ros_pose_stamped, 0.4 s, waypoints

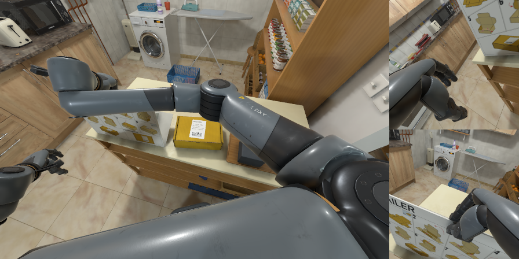R 591 252 1134, 19 37 -91, 91 -41 3, 0, tips 16 34 124, 24 48 124, 6 49 122, -13 47 121. L 419 482 963, 15 8 -98, -85 -49 -17, 60, tips 17 -8 124, 27 -85 125, 6 -85 125, -16 -86 121. Base. Head -12 55. Camera 121 -15 1478, 56 -12 -82, -21 -98 0
right_pose: {position: {x: 0.5907, y: 0.2524, z: 1.1344}, orientation: {x: -0.818, y: -0.535, z: -0.185, w: 0.105}}
right_gripper: {position: 0.0000}
right_thumb: {thumb_x: 0.0165, thumb_y: 0.0338, thumb_z: 0.1235}
right_index: {index_x: 0.0236, index_y: 0.0482, index_z: 0.1241}
right_middle: {middle_x: 0.0056, middle_y: 0.0488, middle_z: 0.1219}
right_ring: {ring_x: -0.0126, ring_y: 0.0470, ring_z: 0.1205}
left_pose: {position: {x: 0.4193, y: 0.4820, z: 0.9633}, orientation: {x: -0.862, y: 0.499, z: -0.045, w: 0.075}}
left_gripper: {position: 0.0605}
left_thumb: {thumb_x: 0.0169, thumb_y: -0.0084, thumb_z: 0.1239}
left_index: {index_x: 0.0271, index_y: -0.0853, index_z: 0.1248}
left_middle: {middle_x: 0.0056, middle_y: -0.0854, middle_z: 0.1247}
left_ring: {ring_x: -0.0160, ring_y: -0.0855, ring_z: 0.1209}
base: {forward: 0.0000, left: 0.0000, turn_left: 0.000}
head: {pan: -0.209, tilt: 0.959}

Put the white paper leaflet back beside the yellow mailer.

right_pose: {position: {x: 0.6414, y: 0.2255, z: 1.1170}, orientation: {x: -0.824, y: -0.525, z: -0.157, w: 0.147}}
right_thumb: {thumb_x: 0.0197, thumb_y: 0.0537, thumb_z: 0.1166}
right_index: {index_x: 0.0226, index_y: 0.0411, index_z: 0.1210}
right_middle: {middle_x: 0.0056, middle_y: 0.0475, middle_z: 0.1211}
right_ring: {ring_x: -0.0126, ring_y: 0.0448, ring_z: 0.1194}
left_pose: {position: {x: 0.4191, y: 0.4818, z: 0.9636}, orientation: {x: -0.862, y: 0.499, z: -0.045, w: 0.075}}
left_gripper: {position: 0.0597}
left_thumb: {thumb_x: 0.0170, thumb_y: -0.0081, thumb_z: 0.1239}
left_index: {index_x: 0.0270, index_y: -0.0849, index_z: 0.1241}
left_middle: {middle_x: 0.0056, middle_y: -0.0858, middle_z: 0.1247}
left_ring: {ring_x: -0.0163, ring_y: -0.0857, ring_z: 0.1209}
base: {forward: 0.0001, left: 0.0000, turn_left: 0.000}
head: {pan: -0.212, tilt: 0.957}
